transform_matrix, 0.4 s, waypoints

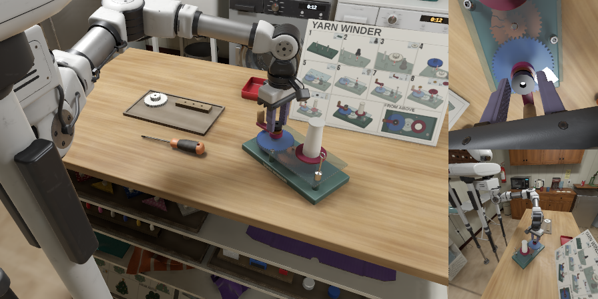R 694 -288 919, 1 0 -100, -89 46 0, 36. Base. Camera -60 -451 1470, 71 29 -64, 37 -93 -1
matrix: -0.457 -0.889 0.006 0.694 -0.889 0.457 0.005 -0.288 -0.007 -0.003 -1.000 0.919; gripper: 0.036
base: 0.000 0.000 0.000

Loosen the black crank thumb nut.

matrix: -0.994 -0.113 0.004 0.695 -0.113 0.994 0.002 -0.288 -0.004 0.001 -1.000 0.918
